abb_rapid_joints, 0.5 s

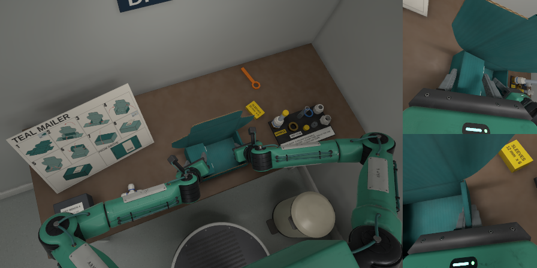R joints 54 49 -91 118 21 -70 83, 530 -201 26, 55 0 -84, 0 -100 0, 9. L joints 66 32 -99 119 21 -62 115, 517 1 99, 56 -38 -74, 3 -88 47, 63. Torso joints 701. Base. Camera 271 160 1163, 30 -19 -94, -36 -93 8
T_ROB_R: MoveAbsJ [54.0,49.1,-91.3,117.7,21.0,-69.5,83.4], vmax, fine, tool0;
T_ROB_R: g_MoveTo 8.9;
T_ROB_L: MoveAbsJ [66.1,32.0,-99.3,119.3,21.4,-61.9,114.5], vmax, fine, tool0;
T_ROB_L: g_MoveTo 63.1;
Set_torso [700.9];
Set_base [0.0,0.0,0.0];

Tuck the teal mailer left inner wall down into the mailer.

T_ROB_R: MoveAbsJ [53.0,49.0,-91.6,117.6,17.4,-68.0,84.3], vmax, fine, tool0;
T_ROB_R: g_MoveTo 4.4;
T_ROB_L: MoveAbsJ [68.1,25.3,-103.8,114.1,24.2,-72.4,109.8], vmax, fine, tool0;
T_ROB_L: g_MoveTo 52.4;
Set_torso [699.0];
